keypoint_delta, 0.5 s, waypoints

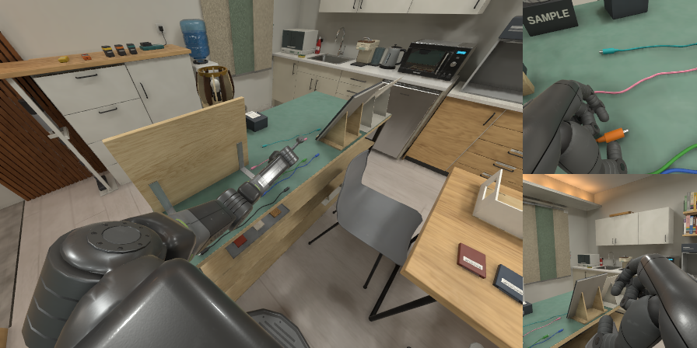R 496 157 50, -43 49 76, 44 -62 65, 15, tips 17 25 107, 17 68 108, 6 43 75, -10 40 66, -22 39 60. L 110 586 688, 37 87 33, 67 0 -74, 16, tips 17 -25 107, 17 -68 108, 6 -44 74, -10 -40 66, -21 -39 59. Base. Head 35 44. Camera 609, 0 69 72, 100 0 0

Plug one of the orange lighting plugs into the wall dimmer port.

R500500500502497503498503497t500500500i500500500m500500501r500500500l500500499 L494529505501500500500500500t500500500i500499500m500499499r500500500l500500500 B500500500 E500500
